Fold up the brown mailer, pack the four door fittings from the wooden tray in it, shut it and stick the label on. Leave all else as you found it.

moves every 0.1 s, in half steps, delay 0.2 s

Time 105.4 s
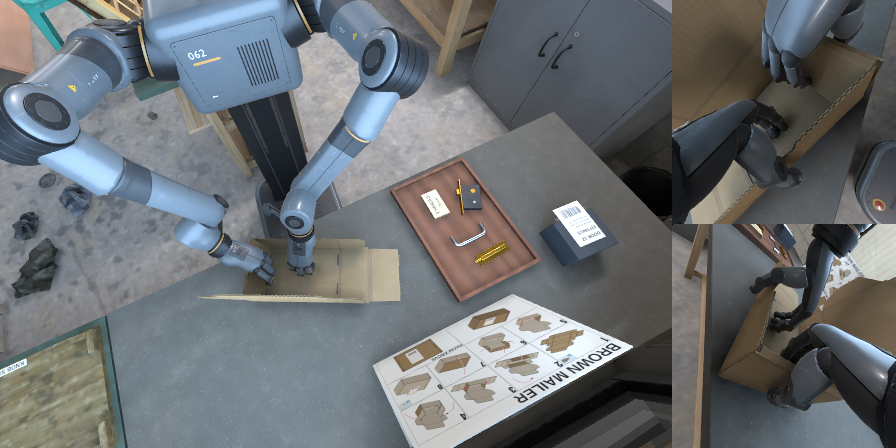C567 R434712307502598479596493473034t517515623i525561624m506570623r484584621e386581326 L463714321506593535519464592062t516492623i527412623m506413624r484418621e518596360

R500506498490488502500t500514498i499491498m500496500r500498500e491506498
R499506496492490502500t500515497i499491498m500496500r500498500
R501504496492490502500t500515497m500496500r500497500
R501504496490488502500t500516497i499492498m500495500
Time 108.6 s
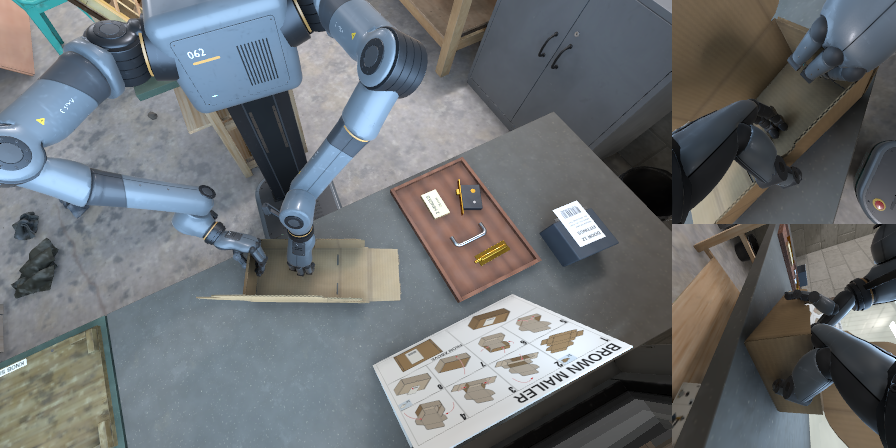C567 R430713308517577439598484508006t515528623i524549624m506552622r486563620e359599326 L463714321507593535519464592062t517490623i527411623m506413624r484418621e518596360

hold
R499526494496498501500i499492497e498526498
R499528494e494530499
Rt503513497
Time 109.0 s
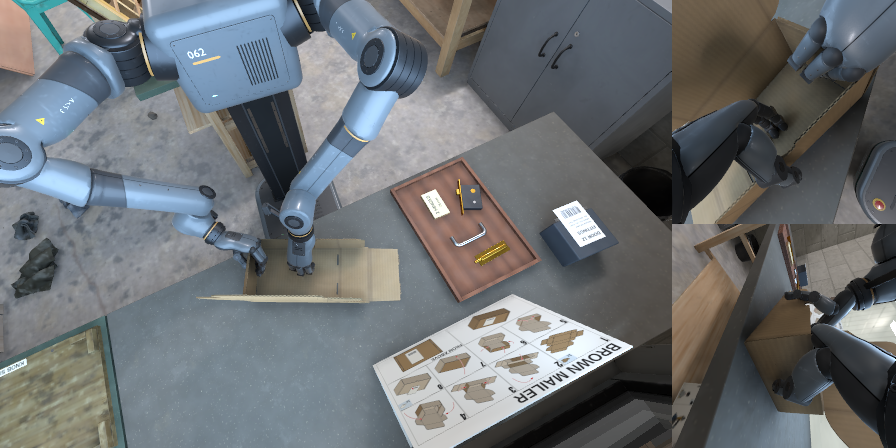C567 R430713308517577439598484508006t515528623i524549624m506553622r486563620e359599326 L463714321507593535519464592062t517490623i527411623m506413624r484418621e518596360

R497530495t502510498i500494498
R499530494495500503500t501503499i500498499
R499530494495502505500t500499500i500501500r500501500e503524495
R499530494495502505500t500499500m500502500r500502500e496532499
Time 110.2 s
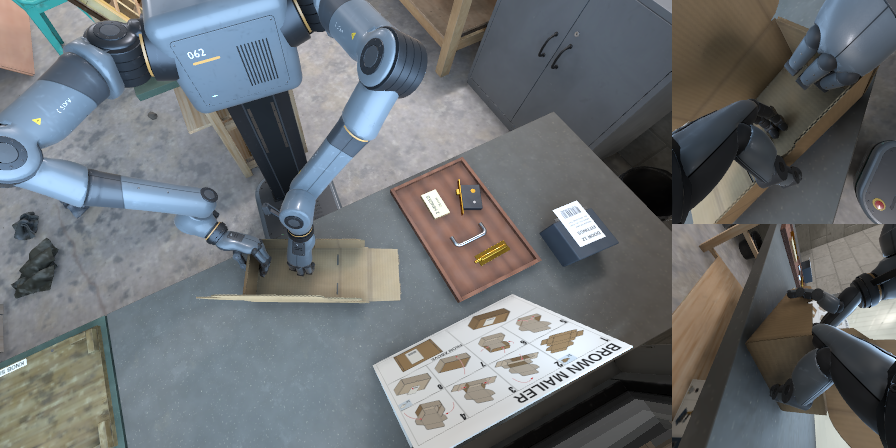C567 R430714308512580441599488505029t516519623i525564624m506565623r485572621e357599326 L463714321507593535518464592062t517490623i527411623m506413624r484418621e518596360

R499504496488500502500t500505501i500501500
R499494496490500500500t500504500i500496501
R500486498492498500500i499494502
R500490498i499493503
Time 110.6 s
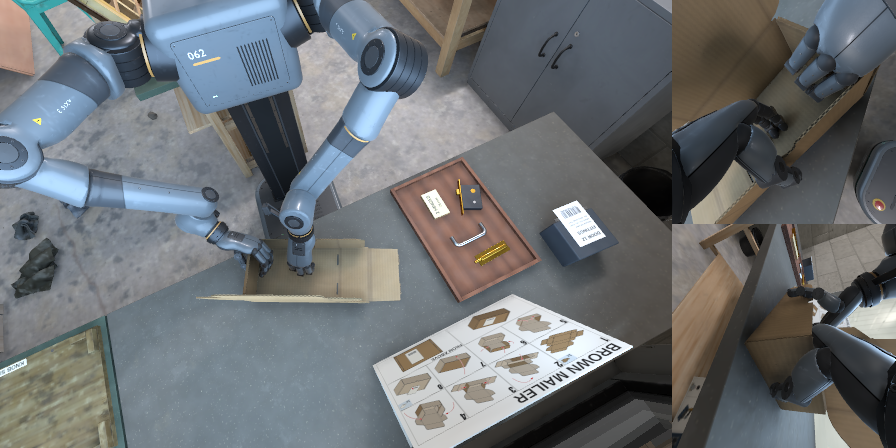C567 R430713308511579440599489505033t517523624i527579621m506567624r485569621e357599326 L463714320507593535519464592062t517491623i527412623m506413624r484418621e518596360

Rt500501500i500503502
Rt501506499i500502501m500498500
Ri500501500
hold
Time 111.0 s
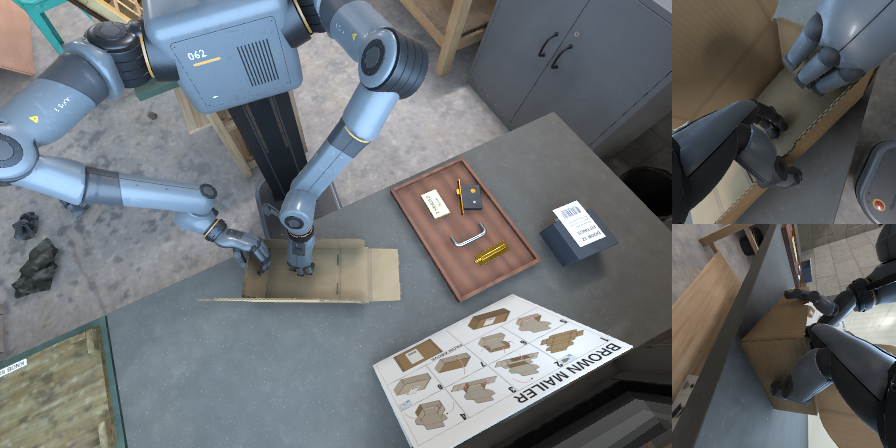C567 R430711308512577437599489506029t517525624i526574624m506568624r486568621e357598327 L463714320507593535519464592062t517491623i527412623m506413624r484418621e518596360

Rt500505499i500498500m500497499r500499500
R501502496t500505499i500498500m500496499
R500502490502500500500t501510498i500496500m500495499
R497500478505498497500t502517495i499492499m500494498r500499500
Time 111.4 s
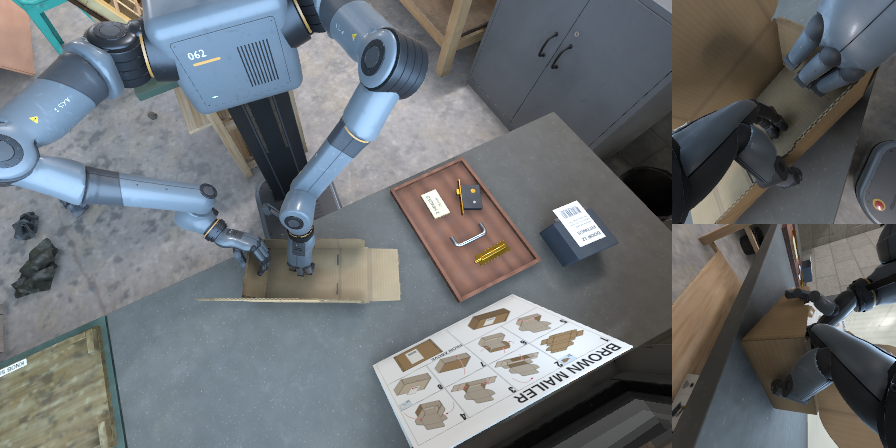C567 R430711308512577437599490506028t517527623i526575624m506568625r486568621e357598327 L463714320507593535519464592062t517491623i527412623m506413624r484418621e518596360

R496500470505498497500t502520493i499491498m500493497
R495500468504498499500t501521492i499491498m500493497
R498498472504498499500t499521492i499492498m500492497
R499498478502498498500t499521491i499491497m500490496
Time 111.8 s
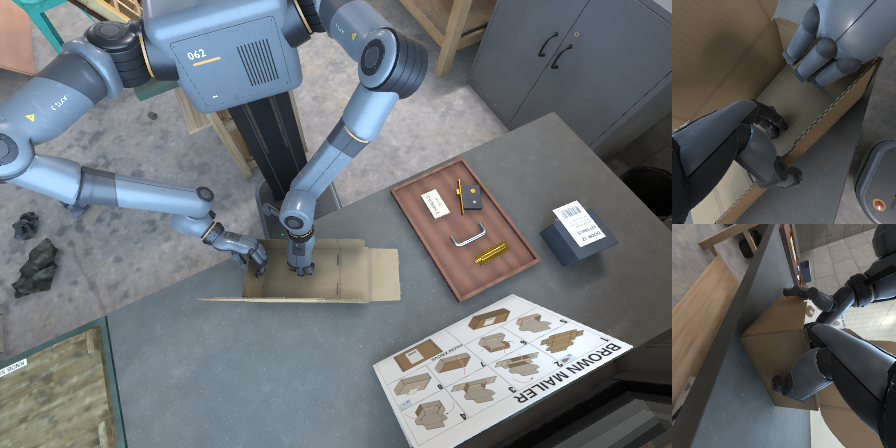C567 R429711306513578439599488506017t519534622i526569624m506565624r486567621e355597328 L463714320507593535519464592062t517491623i527412623m506413624r484418621e518596360

R500498482499498496500t500523490i499489497m500489496
R501496485497498495500 L504526518
R499496486495498495500t500524489i499487496m500486495r500497500
R499498488495500495500t500524489i499486496m500485495r500496500
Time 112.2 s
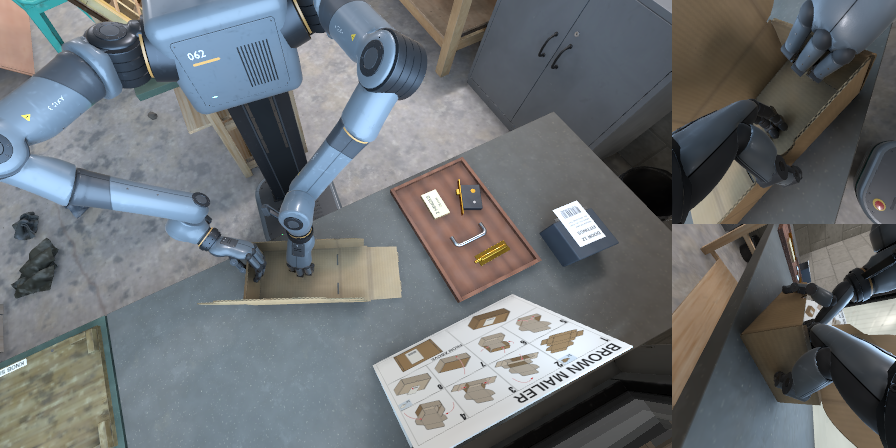C567 R427711304515580442599487508009t519539620i525566623m506564623r486567621e352597329 L463714320507593535518464591061t518489623i527411623m506413624r484418621e518595360

R499496488m500484494
R499496488t501524489i499486496m500483494r500494498
R499496488498500498500t501525488i499486495r501493498
hold
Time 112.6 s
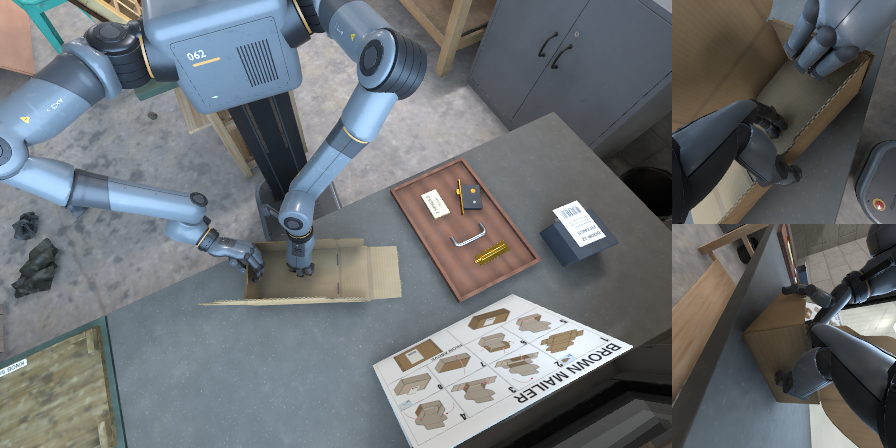C567 R427711304518578440598485510007t518541620i525564623m506564624r486565621e350599329 L463714320507593535518464591060t518488623i527411623m506413624r484418621e518595360

R501496487t500525488i499487495m500484493
R501496487498502498500
hold
hold
R502502489t499520491i499491497m500486494
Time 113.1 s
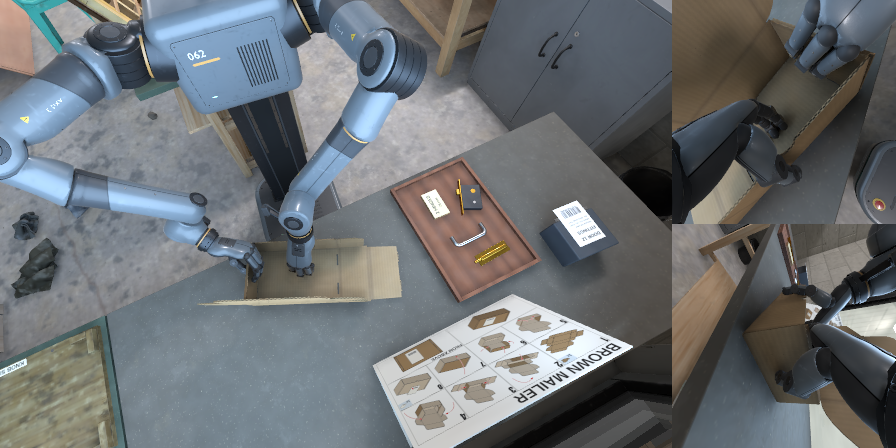C567 R427712304518578440598485510003t518542621i525561623m506561624r486563621e350599329 L463714320507593535518464591060t518488623i528411623m506413624r484418621e518595360

R502508491496502499500t498516494i500493498m500487495
R503512495t498514495i500495499 L503528516
R502518498t498512496i500496499m500488495r500496498e490522502 Lt499499500
R502522498t498512496i500497499m500489495e490528502
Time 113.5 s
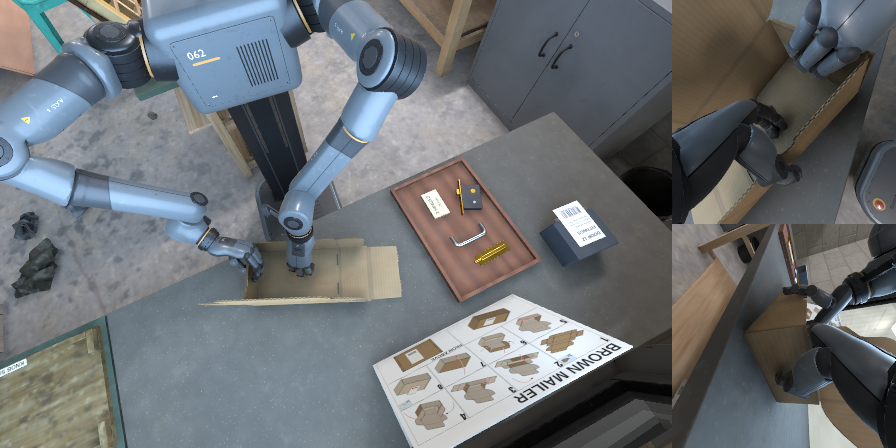C567 R427712304518577439598485510004t517541621i525561623m506561624r486562621e350599329 L463714320507593535518464591060t518488624i528410623m506413624r484418621e518595360

R500526500498500500500t502515495m500493498r500497499e492530502
R500528500t503514495i500498499r500498499e500524498
Rt503514495
Rt503513495m500493497
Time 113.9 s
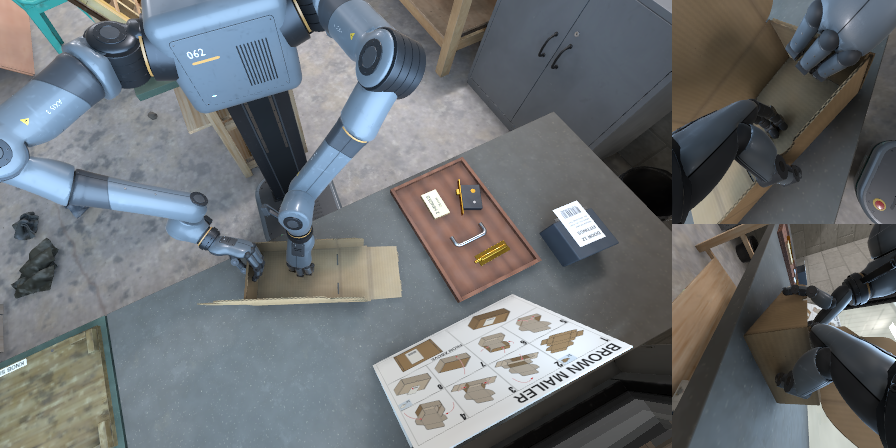C567 R427712304518577439598484510005t516539622i525561623m506561625r486562621e348602330 L463714320507593535518464592060t517488623i527411623m506413624r484418621e518596360

R500526498i500498499
Rt503517494i500496499m500492497
R501518494498496500500t505527486i499490496m500489495r500496499
R500510490498494502500t506530485i499488496m500488495
R499502488498494502500t506530484i499488495m500487494
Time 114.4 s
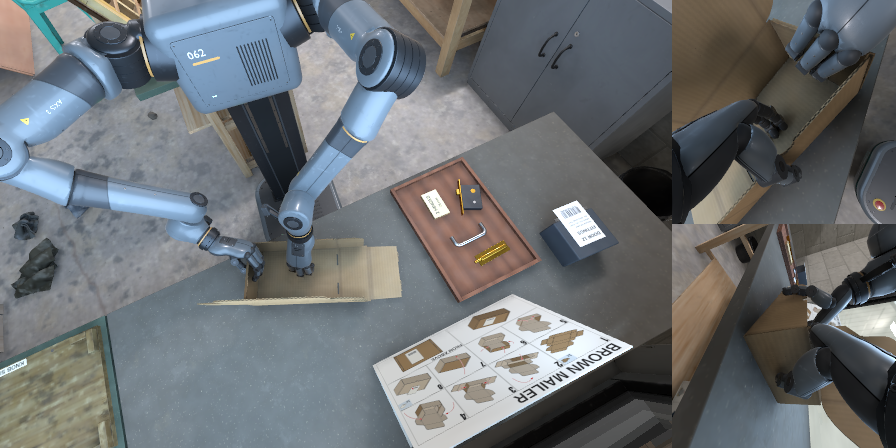C567 R427712304519577440598484510005t516540622i525561623m506561625r486563620e348602330 L463714320507593535518464592060t517488623i527411623m506413624r484418621e518596360

R501494485500494500500t505527487i499490496m500488495
R505494485502496498500t503520491i500493498m500490496r500497499 L504528518510502498500
R507494486502498498500t502513495i500497499m500493497r500498500
R510494488502500500500t501506498i500501500m500495498r500499500 L504528518510502498500
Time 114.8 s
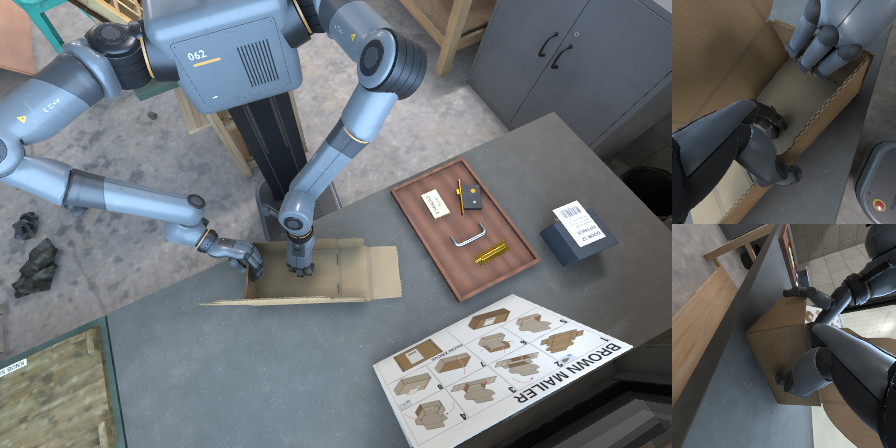C567 R427712304519579442598486513003t517541621i525561623m506561625r486562620e347600331 L463714320507593535518464592060t517489623i527411623m506413624r484418621e518596360

R510494488502502500500t500503499i500502500
R512496487502502500500t499502500i500504501m500496499
R512498489504500499500t498506499i500502501
R506498489502500500500t499518493i500495499m500494498r500498499
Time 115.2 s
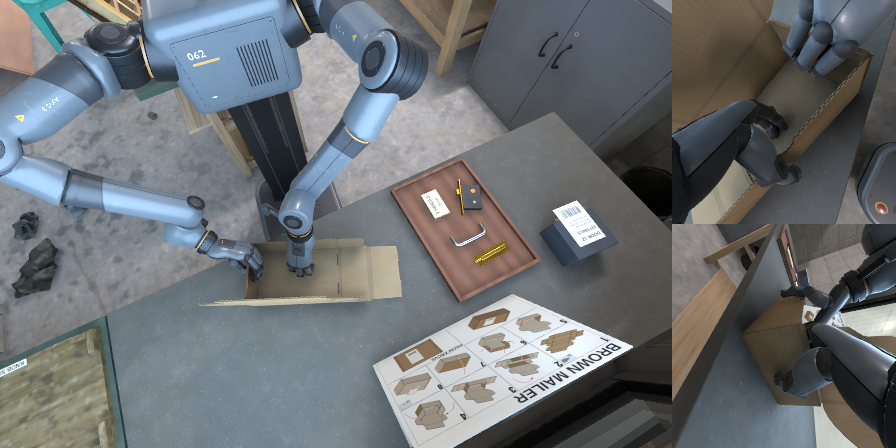C567 R427711304519581444598486513006t518538622i525563623m506560625r486562621e347599331 L463714320507594534518465592060t517488623i527411623m506413624r484418621e519596360

R502500489t502532484i499486495m500491496r500496499 L504528518510504498500
R502502489t503534481i499485494m500490495
R502500489t503533482i499488495m500488495
R502500489t503532483r500496499 L504526518512502498500
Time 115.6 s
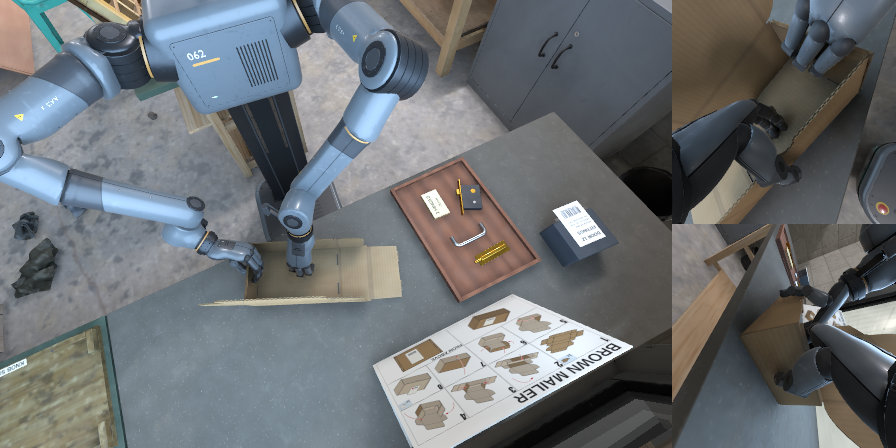C567 R427711304519582446598486512003t517540622i525560622m506559625r486561620e348599331 L463714320507594533518466592060t517488623i527412623m506413624r484418621e519596360

R500500490r500495498
Rm500487494
Ri499487495
hold
hold
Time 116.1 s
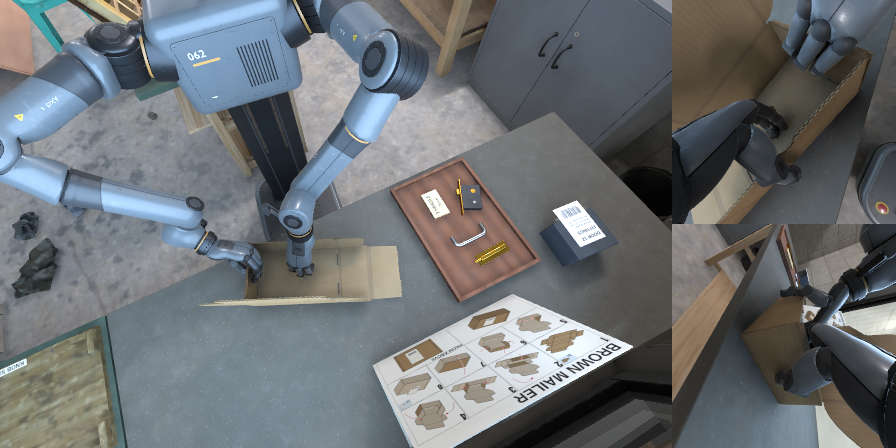C567 R427711304519582446598486513003t517541622i525561623m506560625r486561620e347599331 L463714320507594534518466592060t517488623i527411623m506413624r484418621e519596360

R502506491490502500500
R505512495482500500500
R505518493487500499500t502531483
R505524493
R503526493t505531483r500496499
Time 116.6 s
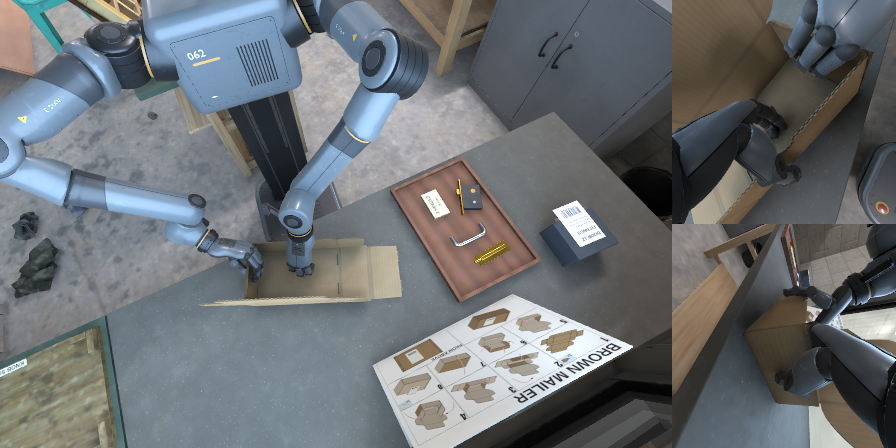C567 R427712304519577439598487514003t517541622i525560622m506560625r486561620e348600330 L463714320507594534518466592059t517488623i527411623m506413624r484418621e519596360

R502528491
R504528491 L503528516
hold
hold
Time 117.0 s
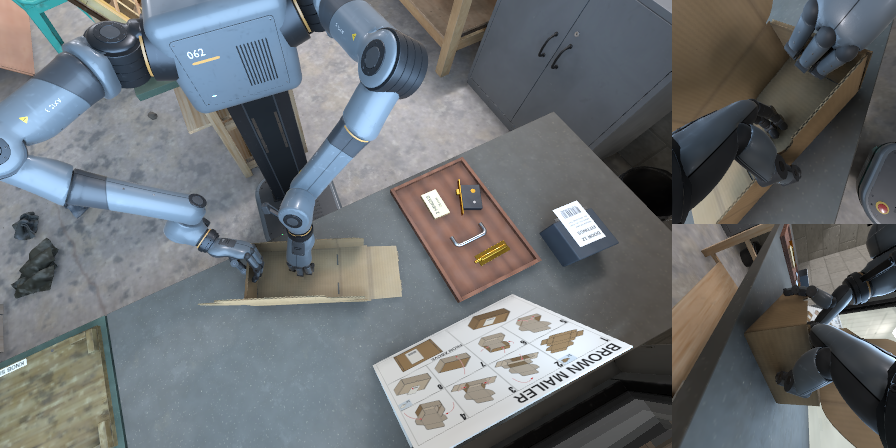C567 R427712304519577439598486513003t516541622i525560622m506560625r486561621e348601330 L463714320507594533518466592059t517487623i528410623m506413624r484418621e519596360

R504530491t505528486i499489496m500488495 Lt500499500
R504532491t505525488i499491497m500489495
Rt504523490i499492498m500490496
R503534493t504522490i499493498r500497499 Lt500512500i500497501m500493500r499488500
Rt504521491i500494498
Rm500491496
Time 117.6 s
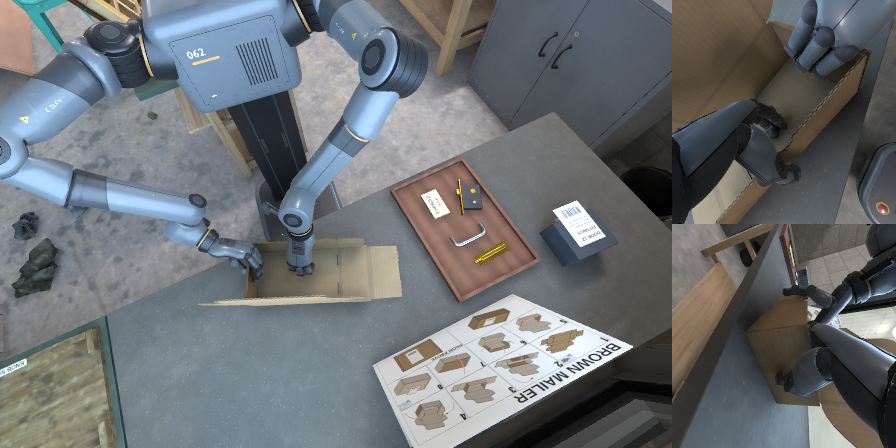C567 R427712304520577439598485513003t516540622i525560623m506560625r486561621e348601330 L463714320507594533518466592059t517487623i528410623m506413624r484418621e519597360

R502534491t504520492 L502528512t500503500i500501502m500500501r500499500
Ri500495498 Lt500503500i500498502m500497501r500499500
Ri500495499m500491497 Lt500502500i500498501
Li500497500m500496500
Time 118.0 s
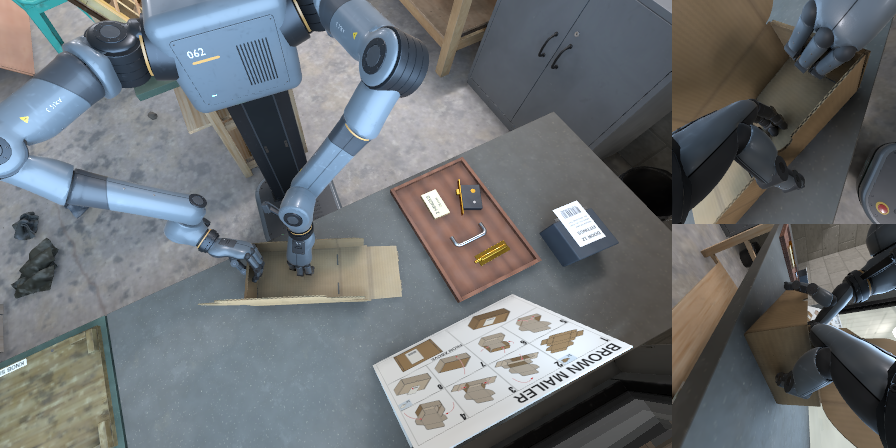C567 R427712304520577440598485513003t516540622i525560622m506559625r486561621e348601330 L463714321507594533518466592073t517498624i528409624m506409625r483407621e519596360

Rt504517493i500496499m500492497 Li500496500
R502534491495500505500t503514495i500498499m500493497r500498500 Li500496500
R502534491495502507500t503512496i500499499 Li500495500m500497500
R502534491495504507500t503511497i500499500m500494498 Lm500497500
R502532491495504507500t503510498i500500501
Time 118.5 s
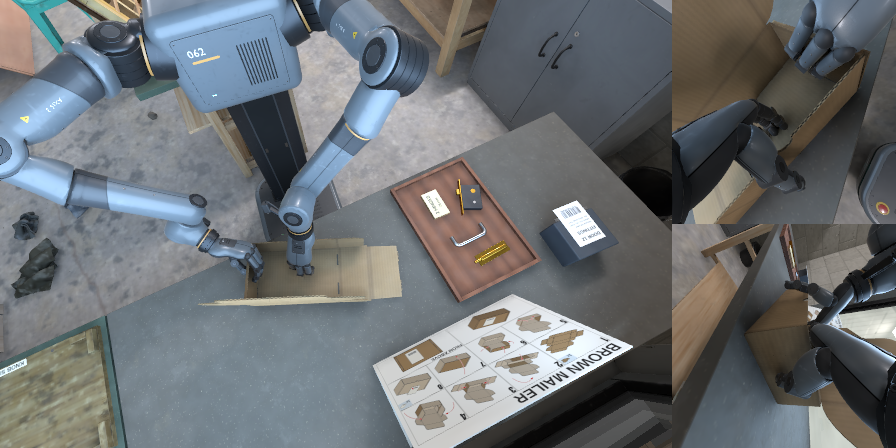C567 R427712304519577440598486513004t515539622i525560623m506559625r486561621e348601330 L463714321507594533518467592076t517500624i528409625m506407625r483406621e519596360

R500532492495504507500t503509498m500494498 Li501494500m500497500
R500532492495504507500i500501500m500495498 Li501494499
Rt503508498 Lm500497500
L502532510i501493499
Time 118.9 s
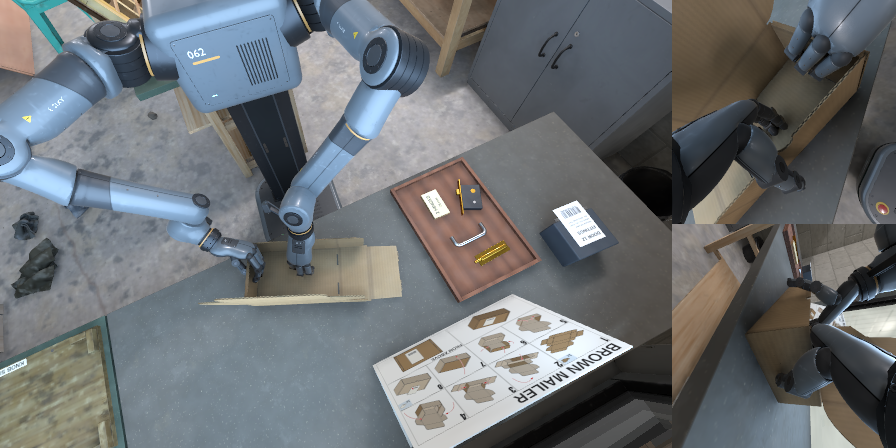C567 R427713304515578439599489511005t515539622i525561624m506560625r486561621e351600329 L463713321507594533518467592076t517500624i528409625m506407625r483406621e519596361

hold
Li501493499
Li501492499
hold
Rt503507497i500501500
R500532492495504507500t503507498 Li501491499
R502534491494506511500t502506498
R502536491494508511500
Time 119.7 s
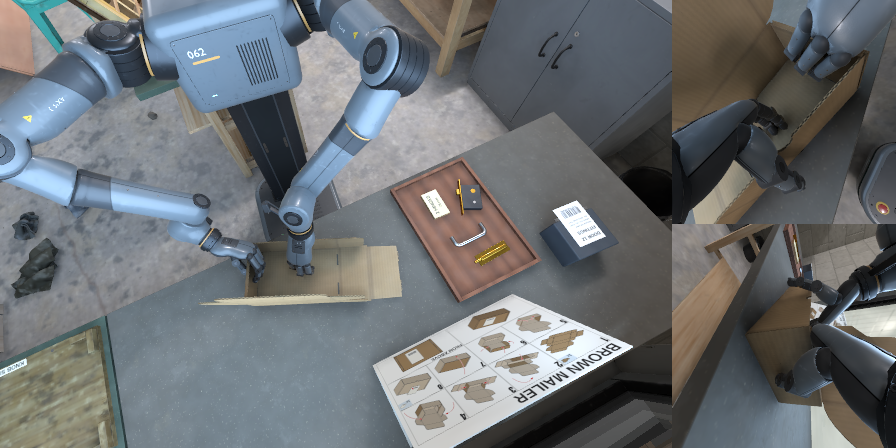C567 R428713304515578439599489511006t515539623i525562623m506560625r486561621e351600329 L463714321507594533518467592077t517500624i528408625m506406624r483406621e519596360

R502538491494508511500m500495499
Rt503506499i500501501m500496499 Li501490498m500499501
hold
hold
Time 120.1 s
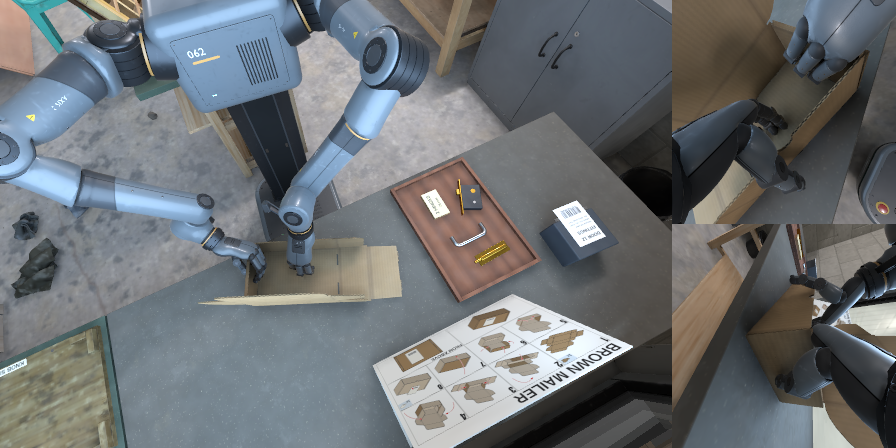C567 R428714304510579439599493507007t514536623i525563623m506558624r486560621e355599327 L463713321507594533518467592077t517500624i528408625m506405624r483406621e519596360

hold
hold
R496524491494500501500t501504499m500499500 Li501489498
R498518492494498499500t500500499m500499500
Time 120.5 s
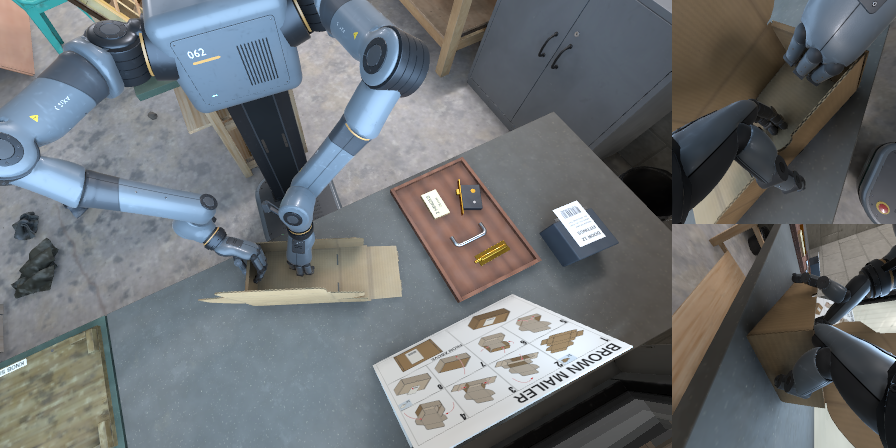C567 R428714304508579439600495507008t515536623i525564624m506558625r486559621e357598326 L463714321507594533518467592077t517500624i528408625m506406624r483406621e519596360

R498512492493498497500t500499500i500501500m500501500r500501500
R498508492495498497500t500499500i500502500m500502500r500502500
R499502494495498497500t500498500i500503500m500503500r500503500 Li501487498
R501498496495498497500t500498500i500504500m500504500r500504500
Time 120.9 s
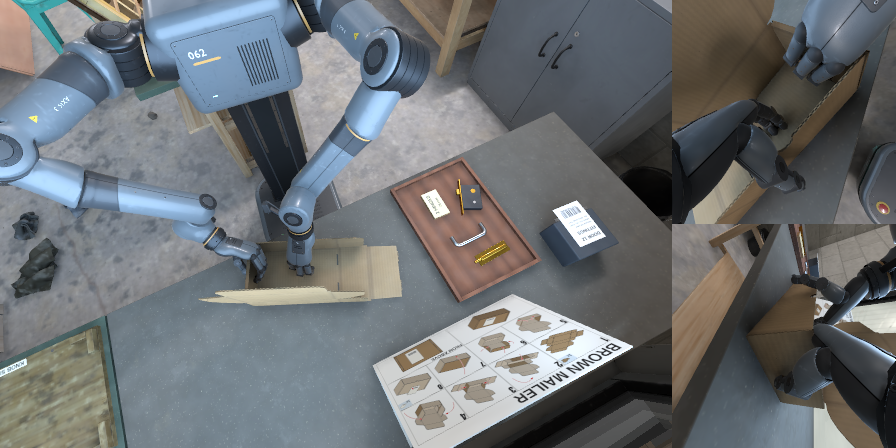C567 R428714304510579439599493508010t515534623i525564624m506558625r486559621e355599327 L463714321507594533519466592076t517500624i528409625m506407624r483406621e519596360

R501496496497496497500t501491500i501507501m500509500r499507500 Li501486498
R501492496497496497500t502491500i500505501m500507500
R501490496499498496500t502493500i500502500
R501492496501498496500t501498500i500498500 Li501485498
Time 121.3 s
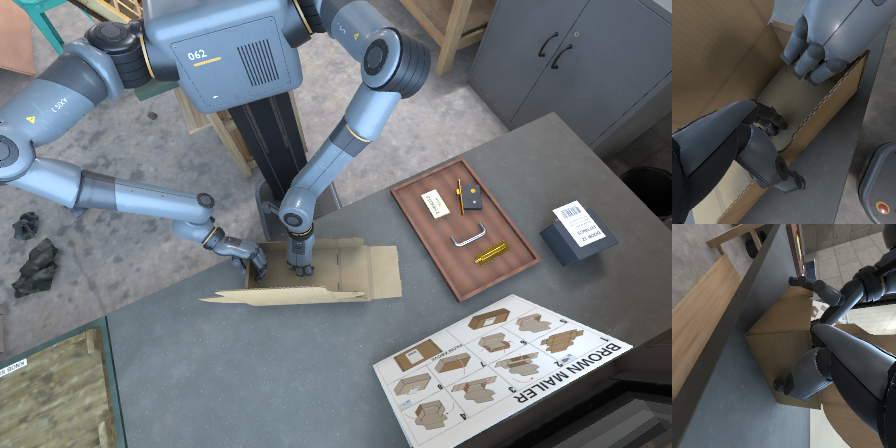C567 R429712304513577438599491510018t515531624i525569624m506563625r486564621e353599328 L463714321507594533519466592076t517500624i528409625m506407624r483406621e519596361

R502498498t500501500i500497500
Li502484497
R501504494500500500500t500501500
Li502483496m500498501
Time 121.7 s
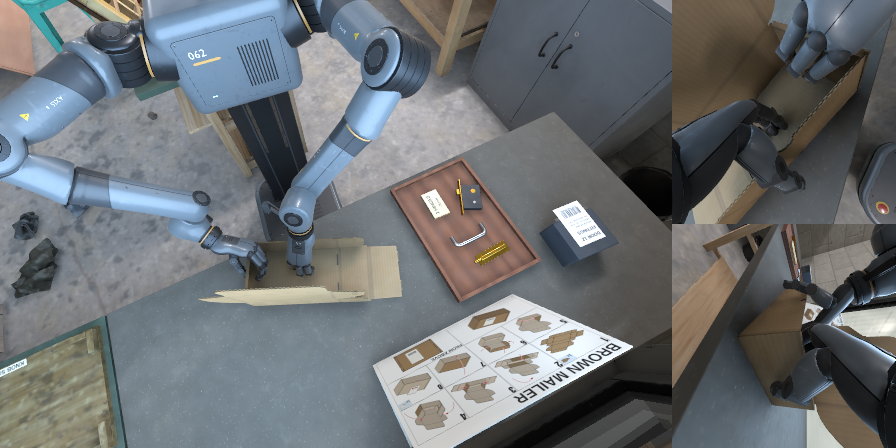C567 R429710304516577438599489511027t517524624i526570625m506568625r486568621e351598329 L463713321507594533519466592076t517500624i528409626m506406625r483406621e519596361

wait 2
Li502482496
R498506492 Li502482495
Li502481495
hold
R501504496 Lm500497501
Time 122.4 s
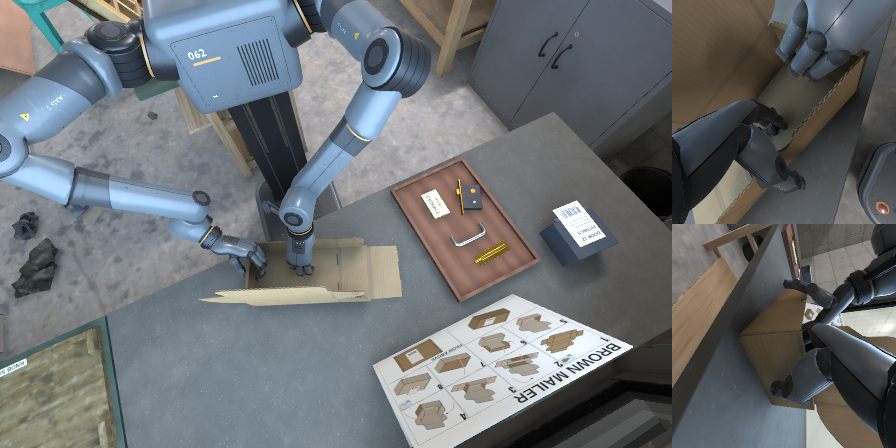C567 R429710304516577438599489511026t517525624i525568625m506568625r486568621e351598329 L463713321507594533519466592077t517500624i528408625m506406625r483406621e520596361

Li502480495
R499504494t500505500i499494500m500494500r500496500 L502530510t500505500i503475494m500492501r500495500
R496506491 L502528510512500498500t500510499i503469490m500484500r499489500
R496506489t500505500i499494500m500494500r500496500 L504526507512498498500t500510499i503469489m500482500
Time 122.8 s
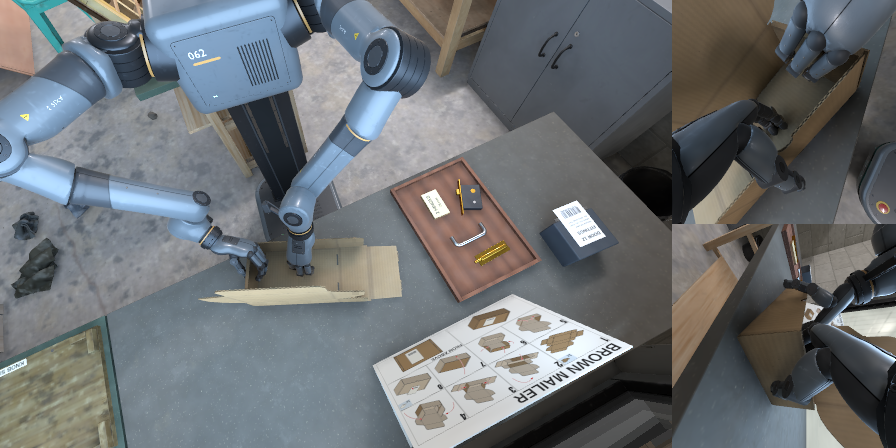C567 R429710304516577438599489511026t517525624i525568625m506568625r486568621e351598329 L463714321507594533519466592077t517500624i528408625m506406624r483406621e519596360

R496506489t500504500i499494500m500494500r500495500 L507522503510498498500i503472489m500482499
R495506487t500504500i499494500m500494500 L508516500510496498500i501491494m500481499
R496506489t500504500i499494500m500494500r500495500 L512508499508494500500i499508504m500478498
R496504491t500504500i500499499m500499499r500495500 L514500499504492501500i499514507m500476497
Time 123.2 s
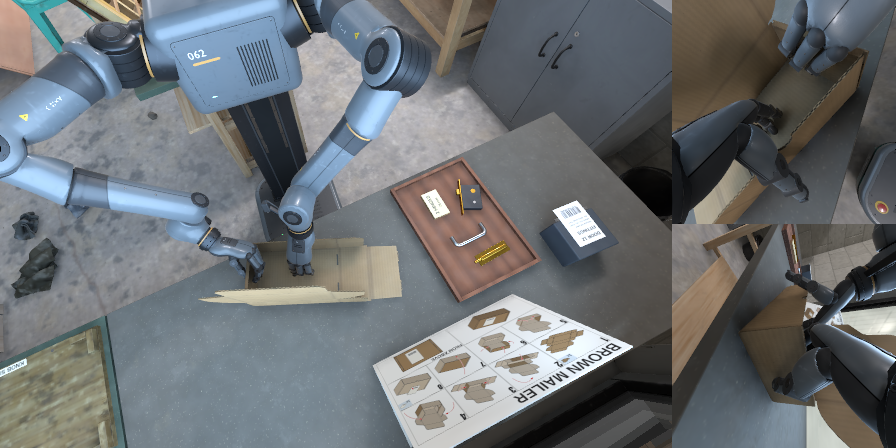C567 R428710303516577438599489511013t517531624i525561625m506560625r486562621e350598329 L463713321507594533517466592096t516511622i531381617m506404625r482396621e520596361

R494506491t500505500r500501500 L516494499502490500500i499512506m500478496e505486505
R492508493t500505500r500502500 L512486498500492500500t500496501i499510503m500506499r500505500e503482505
R493506495t501508497i499492498m500494498r500499499 L503476497498496500500t500490501i499512502m500520501r501509500
R493502497t502516494i499485496m500491497 L498466502496498501500t500495502i500502501m500513502r500504500
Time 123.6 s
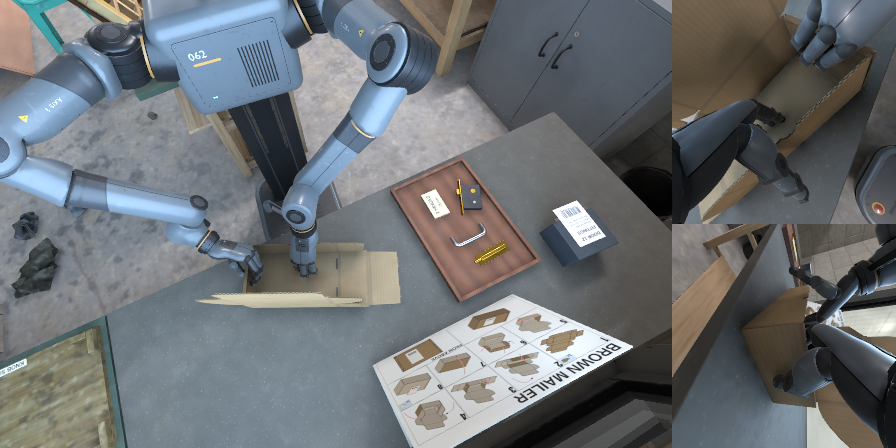C567 R427711301516577438599489511007t517535624i525560625m506559625r486560621e349599330 L466711321504594533512466593096t517511622i529394624m506382623r482396621e522594362

Rt503523490i498481494m500488496 L499458504494500501500t500488503i500505501m500507501r500504500
Rt503524490i499484494r500497499 L500450502492500500500t500498500i500500499m500503500r500503500
Rt504525489 L500446502492500500500i500502499
R500502498 L499440506490500502500i500497498m500504500e518462527
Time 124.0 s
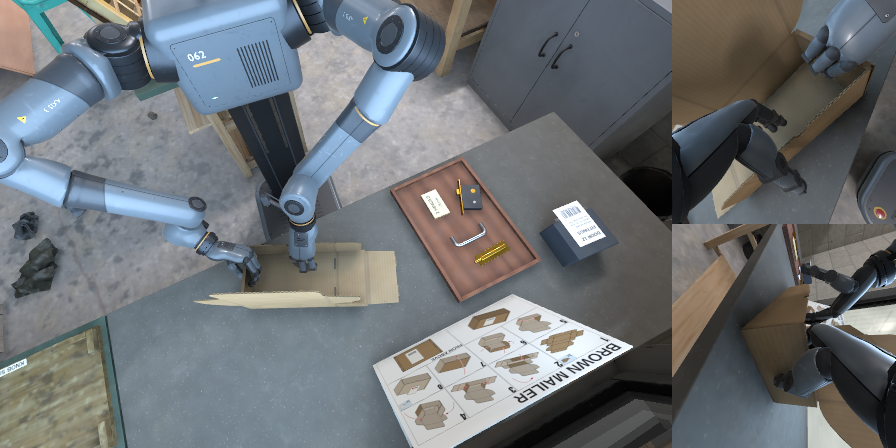C567 R426711301515577438599489511004t516536623i524556625m506557625r486559620e349599330 L465703321503596529511470595084t517501625i528403626m506399625r483403621e524590365

L500434510488500502500i500496498e519456533
L500446508492500500500i500496498e514466526
L499476504i500496498e506486511
L498496500500500500500t500495501i501494499m500501500e500498502
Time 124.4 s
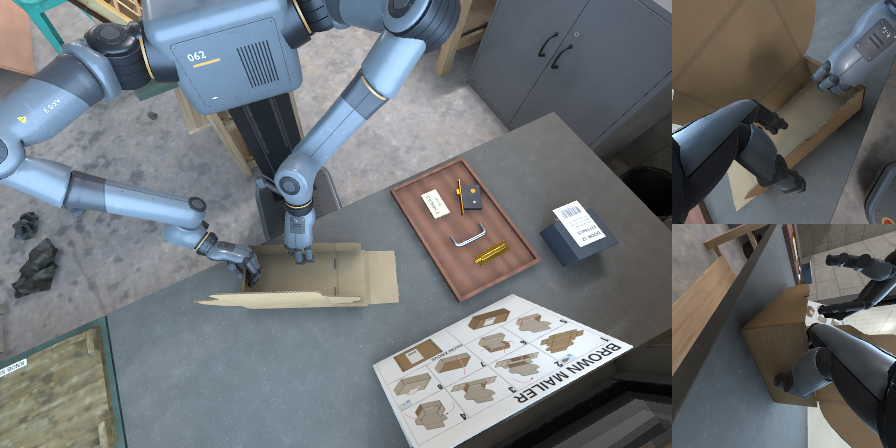C567 R426711300515577438599489511004t516536623i524556625m506557625r486558620e349599330 L465689322502598521511479597080t517502624i528406627m506404625r483405621e528581371

Lt501484501i501500500m500504500
Lt500500499i500497498m500501500
Lm500499500
R500502500500498500500 L502502502498502500500t500506499i500498498m500501500r500503500
